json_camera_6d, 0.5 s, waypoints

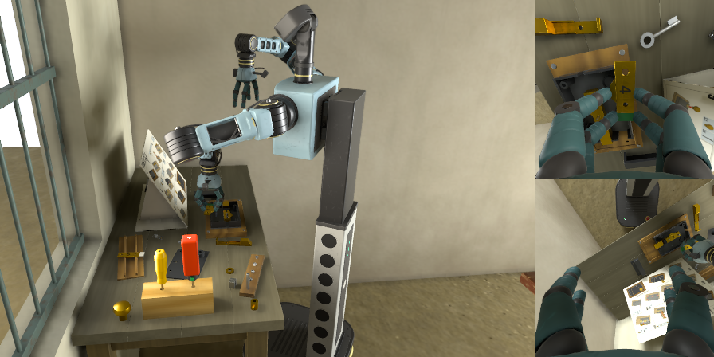R -85 -309 1708, -2 92 40, -38 36 -85, 112, tips 19 -66 131, 19 66 131, -19 66 131, -19 -66 131. L -214 101 1590, -3 92 40, -100 -5 4, 25, tips 19 18 131, 19 -24 131, -19 -16 131, -19 18 131. Base. Camera 830, 2 -92 -40
{"right": {"position": [-0.085, -0.309, 1.708], "rotation": [0.924, 0.172, -0.341, -0.381, 0.365, -0.850], "gripper": 0.112, "thumb": [0.019, -0.066, 0.131], "index": [0.019, 0.066, 0.131], "middle": [-0.019, 0.066, 0.131], "ring": [-0.019, -0.066, 0.131]}, "left": {"position": [-0.214, 0.101, 1.590], "rotation": [-0.059, 0.395, -0.917, -0.998, -0.054, 0.041], "gripper": 0.025, "thumb": [0.019, 0.018, 0.131], "index": [0.019, -0.024, 0.131], "middle": [-0.019, -0.016, 0.131], "ring": [-0.019, 0.018, 0.131]}, "base": [0.000, 0.000, 0.000]}

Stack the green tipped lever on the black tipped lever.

{"right": {"position": [-0.085, -0.309, 1.709], "rotation": [0.924, 0.172, -0.340, -0.381, 0.364, -0.850], "gripper": 0.112, "thumb": [0.019, -0.066, 0.131], "index": [0.019, 0.066, 0.131], "middle": [-0.019, 0.066, 0.131], "ring": [-0.019, -0.066, 0.131]}, "left": {"position": [-0.156, 0.092, 1.648], "rotation": [0.222, 0.397, -0.891, -0.975, 0.066, -0.213], "gripper": 0.010, "thumb": [0.019, 0.005, 0.126], "index": [0.019, -0.002, 0.123], "middle": [-0.019, 0.004, 0.122], "ring": [-0.019, -0.003, 0.122]}, "base": [0.000, 0.000, 0.000]}
